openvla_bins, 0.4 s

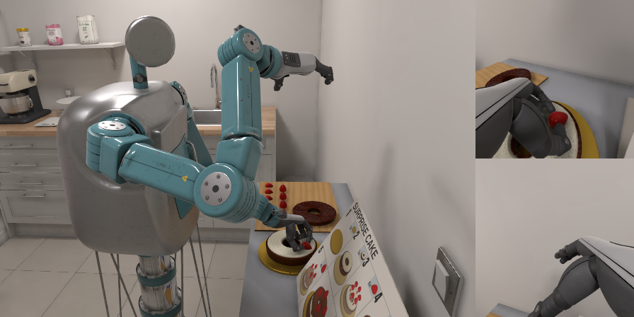R 152 -182 876, 25 29 92, 96 -17 -20, 96, tips 15 -12 123, 21 106 124, 4 106 125. L 209 271 1126, 44 90 -1, -64 31 -70, 14, tips 18 -26 107, 17 -66 108, 6 -45 66. Base. Camera 716, -4 -93 -37

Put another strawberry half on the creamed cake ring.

128 128 128 128 128 128 255 128 128 128 128 128 128 128 128 128 118 103 141 127 116 123 53 127 130 128 127 125 128 128 129 132 128 128 128
